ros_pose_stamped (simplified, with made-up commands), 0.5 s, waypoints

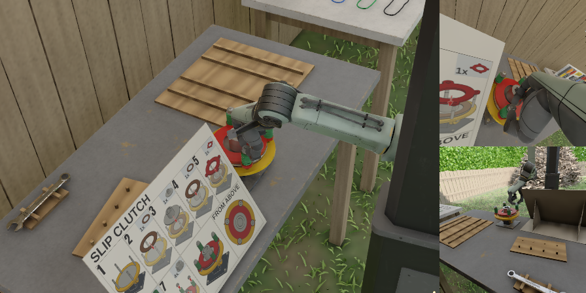R 100 462 144, -1 1 -100, 74 67 0, 7, tips 22 37 129, 24 71 131, 8 54 76, -14 51 68. Base. Camera -866 82 1149, 66 31 -69, 37 -93 -6
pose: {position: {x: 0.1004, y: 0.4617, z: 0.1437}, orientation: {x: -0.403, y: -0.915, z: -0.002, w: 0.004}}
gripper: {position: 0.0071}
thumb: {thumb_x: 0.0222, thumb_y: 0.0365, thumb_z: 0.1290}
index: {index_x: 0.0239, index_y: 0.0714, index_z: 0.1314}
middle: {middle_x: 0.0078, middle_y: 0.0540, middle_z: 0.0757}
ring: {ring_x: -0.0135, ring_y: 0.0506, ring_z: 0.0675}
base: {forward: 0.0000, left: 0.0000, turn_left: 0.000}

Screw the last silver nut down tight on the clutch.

pose: {position: {x: 0.0989, y: 0.4602, z: 0.1435}, orientation: {x: -0.601, y: -0.799, z: 0.001, w: 0.000}}
gripper: {position: 0.0084}
thumb: {thumb_x: 0.0222, thumb_y: 0.0356, thumb_z: 0.1290}
index: {index_x: 0.0239, index_y: 0.0726, index_z: 0.1314}
middle: {middle_x: 0.0078, middle_y: 0.0538, middle_z: 0.0763}
ring: {ring_x: -0.0135, ring_y: 0.0498, ring_z: 0.0675}
